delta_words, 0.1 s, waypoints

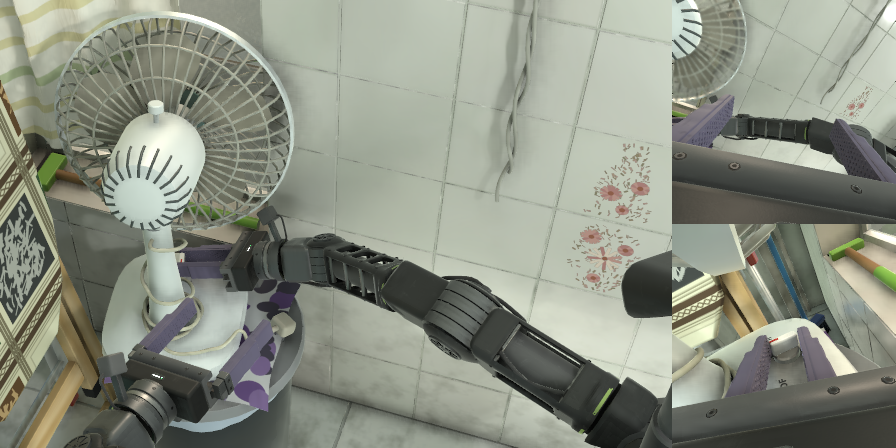R -231 1454 1220, -93 30 21, 28 21 94, 33. L -120 1140 859, 50 7 86, 84 -25 -47, 110. Camera 1928, 1 74 67, 100 -2 0

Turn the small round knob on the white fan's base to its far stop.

R right 2 ccw 4 tipleft 1 close 9 L right 1 up 1
